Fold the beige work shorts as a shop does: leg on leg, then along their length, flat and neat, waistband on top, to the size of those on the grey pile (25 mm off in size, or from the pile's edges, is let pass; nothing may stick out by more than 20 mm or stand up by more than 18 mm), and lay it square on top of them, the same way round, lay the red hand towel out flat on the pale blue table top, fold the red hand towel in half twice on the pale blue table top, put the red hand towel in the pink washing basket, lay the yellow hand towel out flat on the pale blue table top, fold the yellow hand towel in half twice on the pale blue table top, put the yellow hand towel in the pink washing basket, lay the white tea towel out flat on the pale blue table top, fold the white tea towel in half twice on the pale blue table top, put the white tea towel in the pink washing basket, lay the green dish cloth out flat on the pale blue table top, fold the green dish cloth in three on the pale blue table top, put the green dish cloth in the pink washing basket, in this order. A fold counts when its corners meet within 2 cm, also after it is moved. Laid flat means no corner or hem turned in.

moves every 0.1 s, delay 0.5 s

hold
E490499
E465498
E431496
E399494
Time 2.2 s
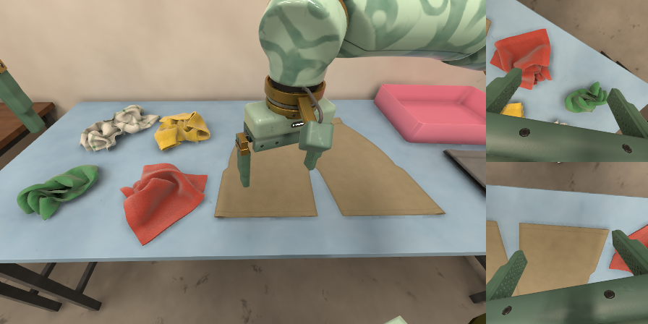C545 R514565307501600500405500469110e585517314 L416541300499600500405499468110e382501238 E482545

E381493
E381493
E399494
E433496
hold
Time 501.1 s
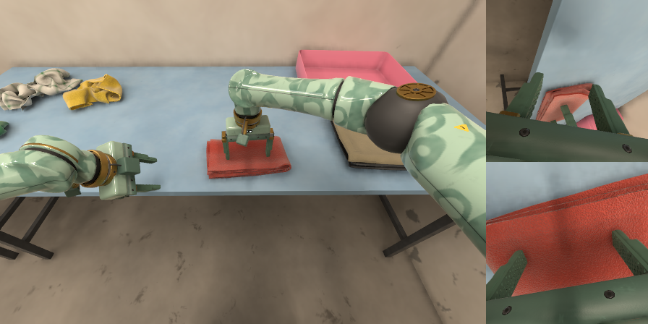C550 R501614351500600499400500493110e554545305 L445605325537578550479455587060e366551255 E500550

R500505500
R500504499
R500503499
R500502500
R500502500
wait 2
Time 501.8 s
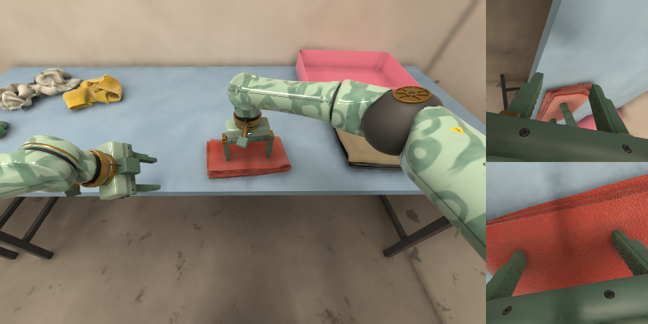C550 R501616351501600499400501493110e554546305 L445605325537578550479455587060e366551255 E500550

R500501499
hold
R500502500
hold
hold
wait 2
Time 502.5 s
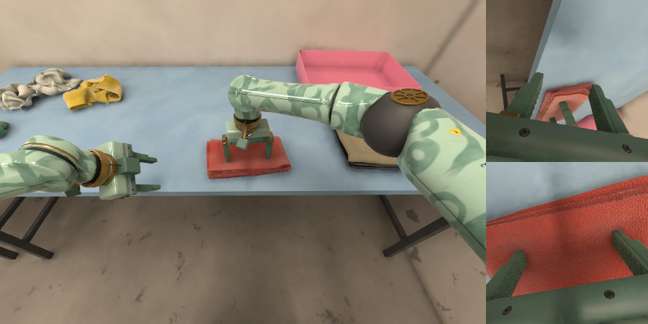C550 R501617351501600499400501493110e554546305 L445605325537578550479455587060e366551255 E500550

hold
R500501498
R500502496
R501502494
R501501492500501499500
R501501491
R500502491
R500502490500501500500
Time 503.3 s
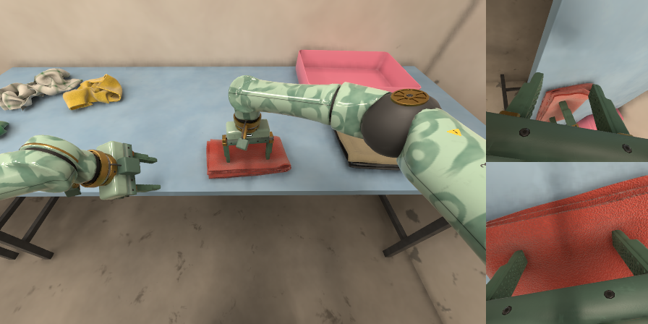C550 R501617351501600499400500493110e554547305 L445605325537578550479455587060e366551255 E500550

R501502489
R501502488
R501502488
R501502488499501499500
R501502487
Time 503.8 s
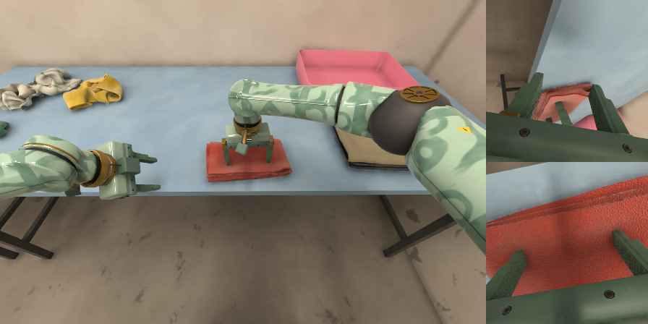C550 R501617347501600500400501495110e557545305 L445605325537578550479455587060e366551255 E500550

R501502487
R501502487500500500500
R500502488500501500500
R500502488
R501502488499501499500
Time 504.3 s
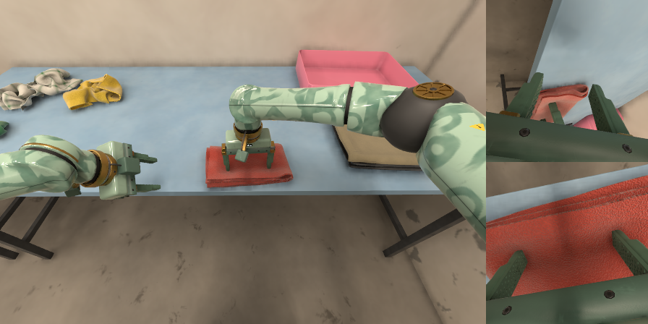C550 R502618342501600500400501496110e560544305 L445605325537578550479455587060e366551255 E500550

R501502488
R501502488
R500502488
R500502490500501499500
R500502490
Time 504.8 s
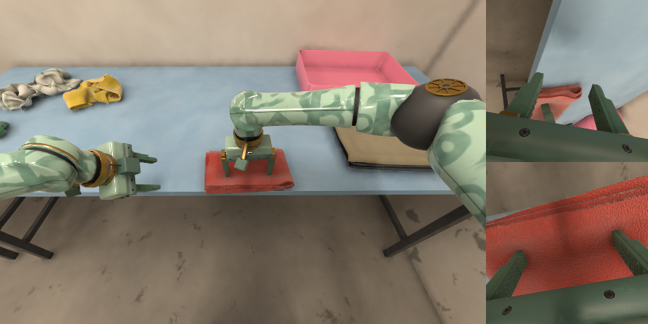C550 R502618336500600500400500497110e564543305 L445605325537578550479455587060e366551255 E500550

R501502491
R501502492499500500500
R501502494
hold
hold
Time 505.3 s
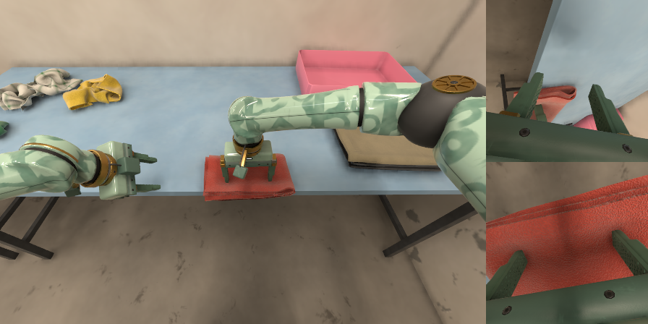C550 R501618331501600500400501499110e565542305 L445605325537578550479455587060e366551255 E500550

hold
hold
hold
hold
hold
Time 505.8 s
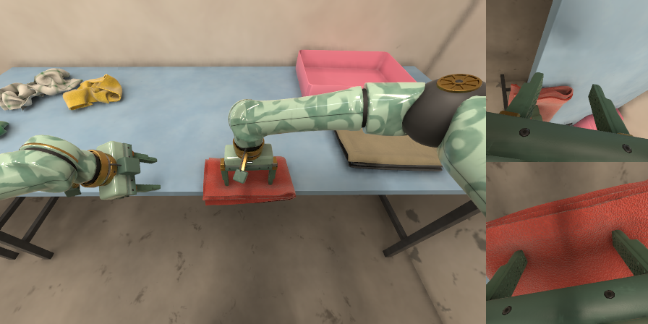C550 R502618329500600500400500499110e566542305 L445605325537578550479455587060e366551255 E500550

hold
hold
R500501497
R500502496
R501502495
R501502495
R501502495
R501502495
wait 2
R500502498
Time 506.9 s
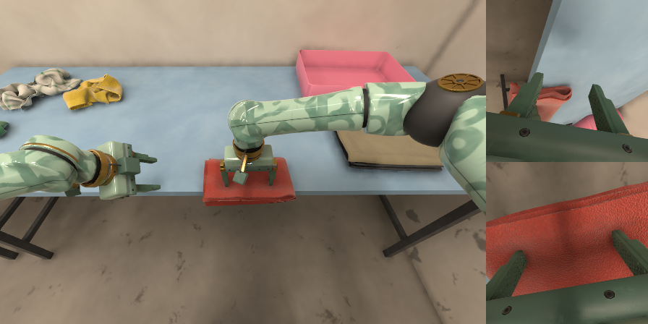C550 R502618328500600500400500499110e566541305 L445605325537578550479455587060e366551255 E500550

hold
R500500498500500499494 L501499499500500501500
R500490498500499499500 L503499496501500503500
R501480499500497499493 L506498494503499506500
R501476500501493499500 L508498492504498507500
R501478500503490498500 L510498492504498508500
R503483500505488497500 L511499493504499506500
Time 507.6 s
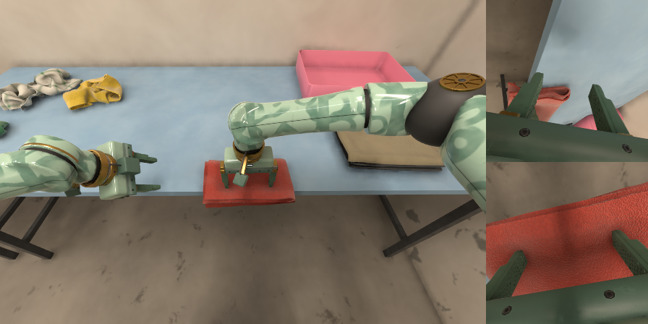C550 R501617327500600500400500499104e567541305 L445605325537578550479455587060e366551255 E500550

R504487500507486497495 L511500495504499505500
R506490499507485497500 L509500496503499504500
R507491498507485497500 L509500496503499504500e507503512
R508492497507485497500 L509500496503500504500
R508492497508485496495 L508500497503500504500
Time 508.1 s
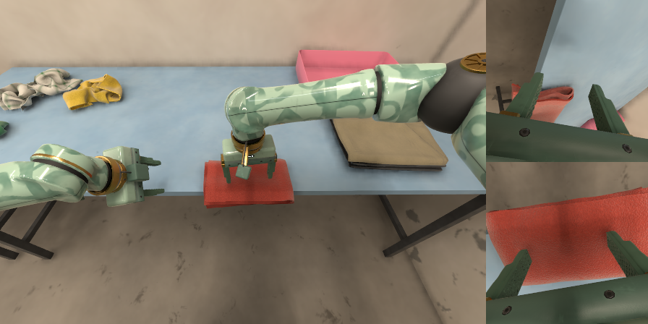C550 R502608327503600504401503488097e567535305 L448604322527579555483448583060e368553259 E500550

R509494496508485496500 L507501497502499504500
R509495495507485497497 L507500498503499504500
R510495496507485497500 L508500498503499504500
R510495496507485497497 L508500497503500504500
R509496495507485496500 L507501497503500504500
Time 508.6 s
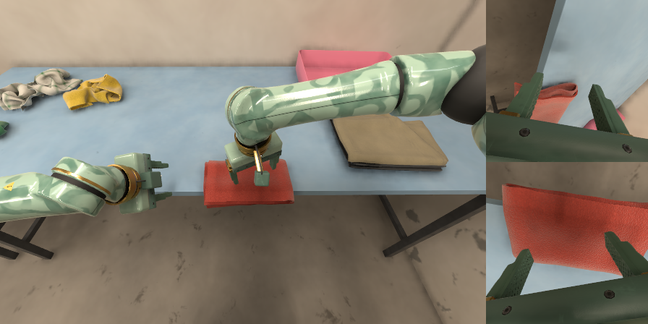C550 R505603326505598518408512462087e571531304 L453604320521577560486442580060e372556265 E500550

R508497495507485496497 L507501497503499504500
R507498495508486496500 L508500496503499504500
R507499495508486495497 L508500496503499504500
R507499496508487493500 L508501495503500504500
R506499496508488492497 L508501495503500503500
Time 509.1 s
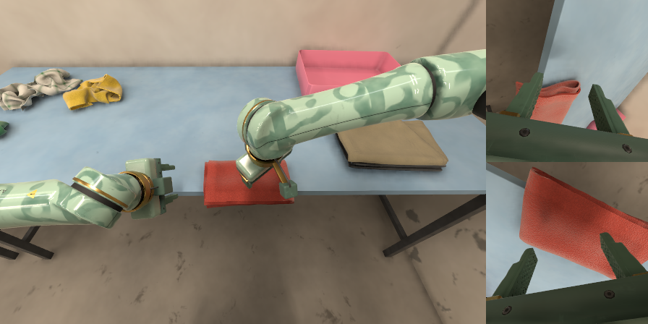C550 R511601324503594535425525439081e578529302 L457605319514575565489436576060e378560272 E500550

R505499496508489491500 L508501494503500503500
R505499495508488491497 L508501494503500503500
R505499495509488491500 L508501494503500503500
R506500495509488491497 L508501494503500503500
R505501495509489491500 L508502494503500503500
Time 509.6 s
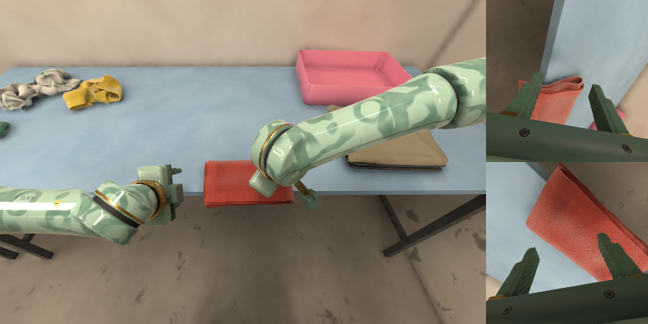C550 R515600322503587549446543427072e581529302 L461605317509572569493431572060e384565277 E500550

R505501495509489491497 L508503494503499503500
R505501494509488491500 L509503494503499503500
R505502493508488491497 L510503494503500503500e516511506
R505502492508488491500 L510504494503500503500
R506504492509489491500 L510504494504500503503
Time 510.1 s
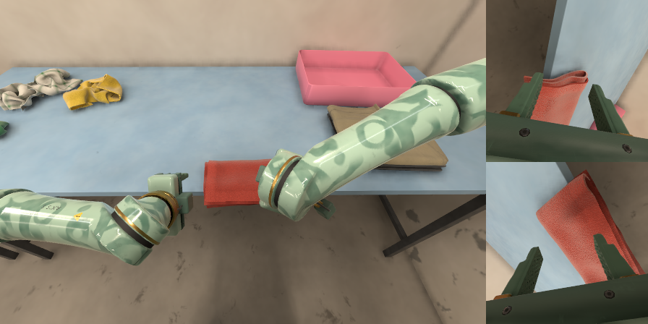C550 R518600319504577563471561427066e578528302 L466606314505568573497427569060e391570280 E500550

R508508491512493494500 L511507495508500502500
R508514490515498498504 L512511496513500501500
R508522487517500500500 L513515496517500501500
R508528486517499500500 L514518496517501500500
R506526487514499500500e505564492 L512516496514501500500e516512500
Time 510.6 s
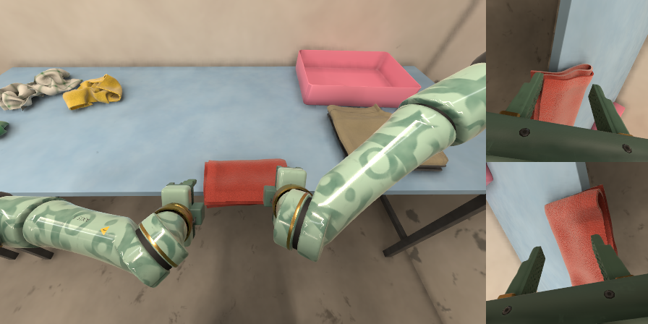C550 R520601316502567574495574433060e576529303 L470608311501565576500424565060e397576282 E500550

R505520490510499501500e520559485 L509513497510501500503
R503511494506500500500e517535489 L505507499506500500500
Re507512495 L502502499502500500500
hold
R500499500
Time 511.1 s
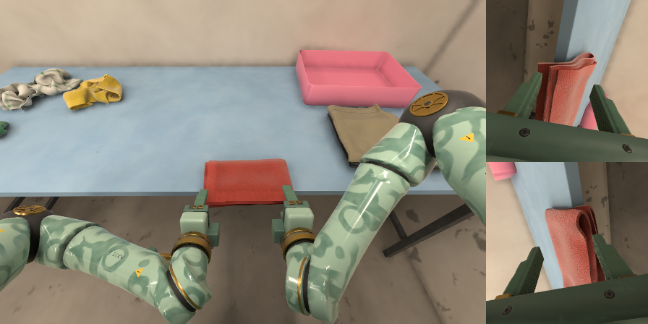C550 R525613310501542591501591458064e569553303 L477616309500542591501409542063e408587280 E500550

hold
hold
hold
hold
hold
